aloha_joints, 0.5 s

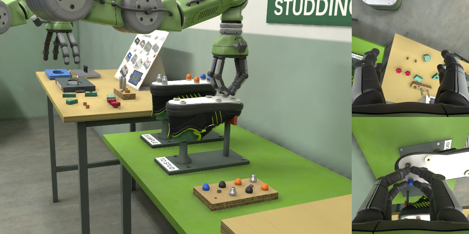R joints 4 42 28 37 130 134 -26, 666 -240 964, 0 0 -100, -89 46 0, 0, tips 18 -6 146, 18 7 146, -18 14 146, -18 -13 146. L joints 21 -10 85 43 105 165 -6, 483 350 1006, 0 0 -100, 0 100 0, 126, tips 18 74 147, 18 -74 147, -18 -74 147, -18 74 147. Torso joints 733. Base. Camera -193 -936 1159, 67 70 -24, 73 -69 2
[0.364, -0.167, 1.482, 0.750, 1.827, 2.882, -0.104, 1.00, 0.018, 0.074, 0.147, 0.018, -0.074, 0.147, -0.018, -0.074, 0.147, -0.018, 0.074, 0.147, 0.073, 0.726, 0.483, 0.640, 2.274, 2.340, -0.459, 0.00, 0.018, -0.006, 0.146, 0.018, 0.007, 0.146, -0.018, 0.014, 0.146, -0.018, -0.013, 0.146, 0.733, 0.000, 0.000, 0.000]

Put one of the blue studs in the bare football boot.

[0.363, -0.162, 1.477, 0.749, 1.827, 2.881, -0.103, 1.00, 0.018, 0.074, 0.147, 0.018, -0.074, 0.147, -0.018, -0.074, 0.147, -0.018, 0.074, 0.147, 0.044, 0.723, 0.356, 0.836, 2.185, 2.470, 0.642, 0.00, 0.018, -0.004, 0.145, 0.018, 0.005, 0.144, -0.018, 0.008, 0.145, -0.018, -0.009, 0.145, 0.733, 0.000, 0.000, 0.000]
